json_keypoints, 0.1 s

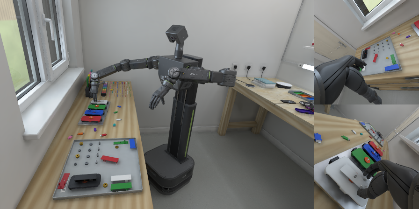R 538 -457 856, 3 0 -100, 50 87 2, 36, tips 13 15 105, 20 63 106, 5 64 106, -8 34 55, -18 33 50. L 476 272 1083, 0 0 -100, -100 0 0, 81, tips 13 10 103, 18 -89 104, 3 -90 105, -11 -90 102, -24 -88 86. Base. Camera 1126 983 1525, -61 -67 -42, -76 64 8
{"right": {"points": [534.6, -457.7, 975.7, 523.7, -481.7, 855.3, 551.7, -433.0, 856.2], "thumb": [12.8, 14.7, 105.0], "index": [20.5, 63.4, 105.6], "middle": [5.0, 63.5, 105.7], "ring": [-8.0, 34.2, 55.2], "little": [-18.0, 32.9, 50.1]}, "left": {"points": [476.3, 271.9, 1202.8, 425.7, 271.9, 1082.9, 526.3, 272.0, 1082.7], "thumb": [12.6, 10.3, 103.3], "index": [17.7, -89.0, 104.3], "middle": [3.3, -89.5, 105.2], "ring": [-10.5, -90.1, 102.1], "little": [-23.7, -87.9, 85.7]}, "base": [0.0, 0.0, 0.000]}

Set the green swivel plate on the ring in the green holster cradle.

{"right": {"points": [537.3, -458.0, 998.7, 520.8, -487.1, 878.7, 554.1, -429.2, 878.7], "thumb": [12.8, 7.7, 105.0], "index": [19.5, 70.4, 105.6], "middle": [5.0, 70.5, 105.7], "ring": [-8.0, 34.4, 54.5], "little": [-17.9, 32.9, 49.6]}, "left": {"points": [476.4, 271.9, 1202.8, 425.7, 271.7, 1083.0, 526.3, 271.8, 1082.7]}}
